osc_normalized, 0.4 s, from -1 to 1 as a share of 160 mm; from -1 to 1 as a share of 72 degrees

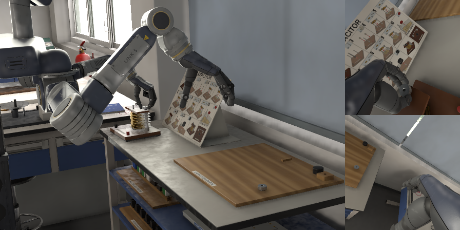R 400 -490 360, 0 0 -100, 97 -26 0, 96, tips 15 -12 123, 21 106 124, 4 106 125, -13 107 122, -28 104 102. L 579 487 137, 0 -1 -100, -84 55 -1, 20, tips 16 -28 124, 24 -63 126, 6 -63 125, -10 -43 56, -22 -42 51. Base. Camera -169 -1663 651, 37 90 -24, 92 -39 -5

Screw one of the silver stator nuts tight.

[0.000, 0.000, 0.000, 0.000, 0.000, 0.000, -1.00, 0.000, 0.000, 0.000, 0.000, 0.000, 0.000, 0.000, 0.000, 0.000, 0.000, 0.000, 0.000, 0.000, 0.000, 0.000, 0.004, 0.001, -0.002, 0.000, 0.001, 0.146, 0.39, 0.005, 0.077, 0.013, 0.004, -0.053, 0.005, 0.000, -0.048, 0.006, 0.001, 0.009, 0.003, 0.000, 0.000, 0.000, 0.000, 0.000, 0.000]
